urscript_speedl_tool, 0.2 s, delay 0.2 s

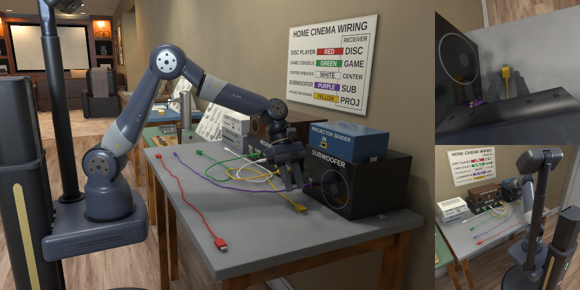R 217 351 835, 23 87 -44, -88 0 -47, 31. Base. Camera 420, 0 26 96, 100 1 0

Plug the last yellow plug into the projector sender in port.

speedl(in_tool([0.006, -0.004, 0.011, -0.11, -0.01, 0.20]), a=5)
rq_move(180)
set_base([0.000, 0.000, 0.00])
